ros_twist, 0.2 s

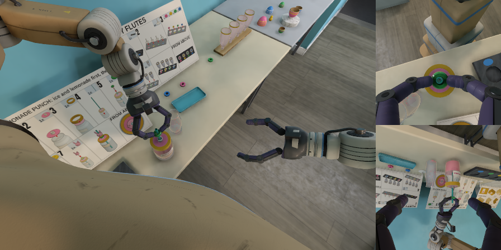R 324 -68 209, 0 87 -50, -100 0 0, 99, tips 0 -58 146, 0 57 146. L 250 194 183, -30 -43 -85, -82 58 0, 19, tips 0 20 130, 0 -16 131. Base. Camera 77 24 662, 44 17 -88, 37 -93 0

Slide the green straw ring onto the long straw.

right_twist: {linear: {x: 0.000, y: 0.000, z: 0.000}, angular: {x: 0.00, y: 0.00, z: 0.00}}
right_gripper: {position: 0.099}
right_thumb: {thumb_x: 0.000, thumb_y: 0.000, thumb_z: 0.000}
right_index: {index_x: 0.000, index_y: 0.000, index_z: 0.000}
left_twist: {linear: {x: -0.001, y: 0.003, z: -0.101}, angular: {x: 0.00, y: 0.00, z: 0.00}}
left_gripper: {position: 0.004}
left_thumb: {thumb_x: 0.000, thumb_y: 0.000, thumb_z: 0.000}
left_index: {index_x: 0.000, index_y: 0.000, index_z: 0.000}
cmd_vel: {linear: {x: 0.000, y: 0.000}, angular: {z: 0.00}}
